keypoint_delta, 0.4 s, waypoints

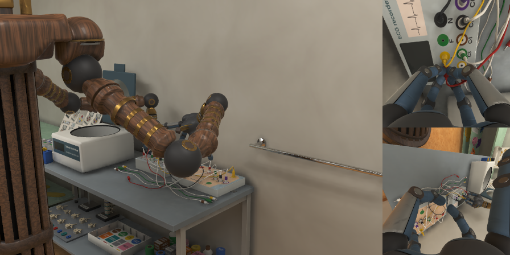R -54 482 1644, -52 71 48, 12 -50 86, 12, tips 0 -16 162, 145 0 159, 0 16 163, -144 0 160. L -218 666 2156, 0 100 0, -8 0 -100, 5, tips 0 12 177, 12 -1 178, 0 -13 178, -13 -1 178. Base. Camera 755, 0 24 97, 100 1 0

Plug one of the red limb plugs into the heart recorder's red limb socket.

R501500501498503496500498504t500500500i502500498m500500500r497500497 L500515500500501505499501495t500465472i451501453m500548454r550500452 B500500500
